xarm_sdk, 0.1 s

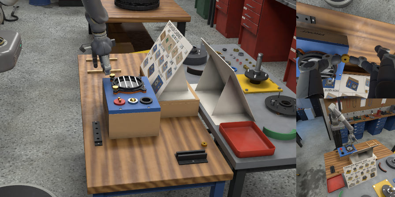R 523 202 984, 13 5 -99, -17 99 3, 19, tips 0 -23 158, 30 94 176, 0 19 159, -30 95 176. Base. Camera 431 -1405 1694, 17 87 -47, 99 -16 5
arm.set_servo_cartesian([523.5, 202.2, 983.6, 178.4, 8.0, -170.6])
arm.set_gripper_position(105)
arm.move_thumb(0.0, -23.2, 157.7)
arm.move_index(30.3, 94.5, 175.7)
arm.move_middle(0.0, 18.9, 159.4)
arm.move_ring(-30.3, 94.9, 176.2)
base.move(0.0, 0.0, 0.0)

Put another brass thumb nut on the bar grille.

arm.set_servo_cartesian([585.2, 192.8, 995.7, 178.8, 7.7, -162.8])
arm.set_gripper_position(22)
arm.move_thumb(0.0, -16.2, 154.7)
arm.move_index(30.3, 94.3, 175.8)
arm.move_middle(0.0, 8.3, 154.6)
arm.move_ring(-30.3, 94.5, 176.4)
